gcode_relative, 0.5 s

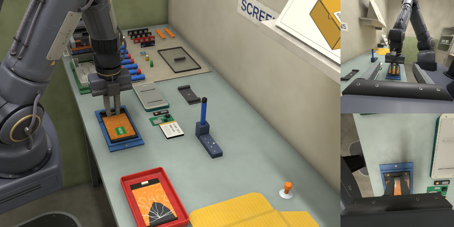R 343 -83 24, 0 0 -100, 98 -20 0, 15. L 371 101 164, -20 -98 0, -98 20 0, 94. Base. Camera -14 -908 640, 46 68 -58, 83 -55 1

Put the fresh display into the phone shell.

T1 G91 G1 X-0.2 Y-0.3 Z-0.5 A0.0 B0.0 C0.0 S27.7
